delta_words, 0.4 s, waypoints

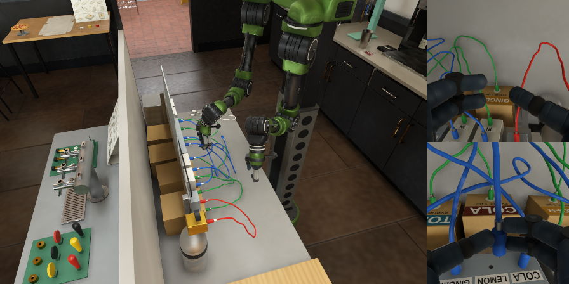R -72 968 1061, -11 97 -20, 42 -13 -90, 7, tips 0 -12 127, 12 12 129, -12 13 130. L 148 878 791, -4 98 18, 6 18 -98, 23, tips 0 20 130, 12 -19 130, -12 -19 131. Base. Camera 1229, -1 66 75, 100 2 0

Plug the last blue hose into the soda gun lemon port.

R left 40 down 24 near 12 tipaway 6 cw 5 tipright 4 close 7t500516489i500487493m500485492 L right 0 close 1t500500500i500500500m500500500 B500500500
